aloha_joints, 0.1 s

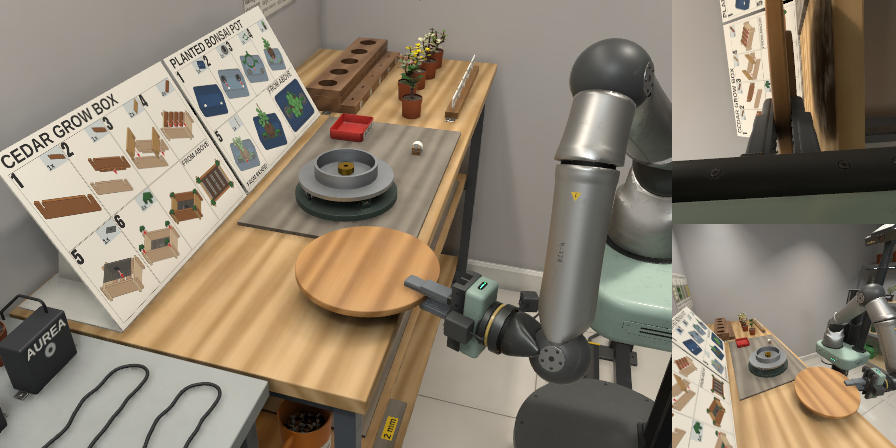R joints -60 48 16 107 -95 101 63, 401 397 48, 94 -34 0, 0 0 -100, 12. Torso joints 418. Base. Camera 257 1136 636, 28 -80 -53, -95 -33 -2
[-1.040, 0.831, 0.281, 1.868, -1.654, 1.756, 1.101, 0.11, 0.418, 0.000, 0.000, 0.000]

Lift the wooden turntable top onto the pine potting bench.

[-1.102, 0.895, 0.228, 1.818, -1.633, 1.745, 1.125, 0.00, 0.418, 0.000, 0.000, 0.000]
